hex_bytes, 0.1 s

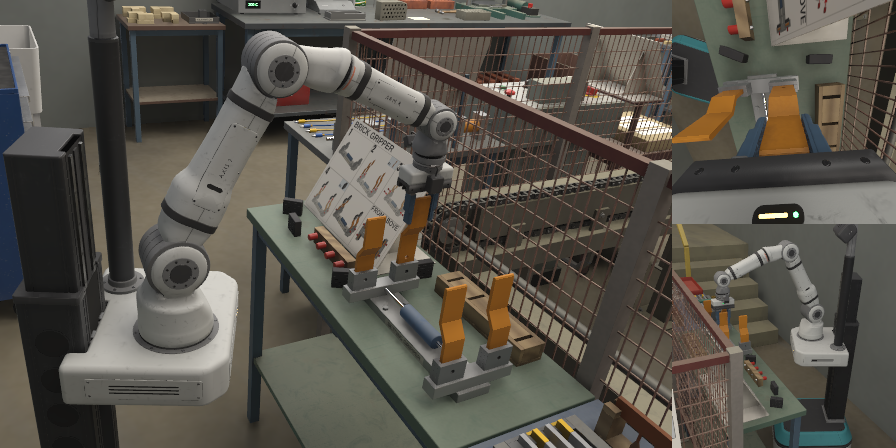R 237 611 1242, -1 100 3, 89 -1 45, 45. Base. Camera 1657, 4 46 89, 100 -9 0

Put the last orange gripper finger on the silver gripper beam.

8037F9820800800800AED800800800
